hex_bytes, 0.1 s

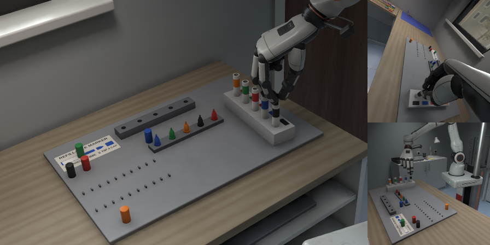R 166 711 1134, -4 100 3, -100 -4 -5, 2, tips 21 54 177, 34 78 178, 9 78 178, -14 58 89, -30 57 80. Base. Camera 858, -5 56 82, 100 9 0

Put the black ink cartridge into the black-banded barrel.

807800807800800800FFF800800800800800800800800800800800800800800800800800800
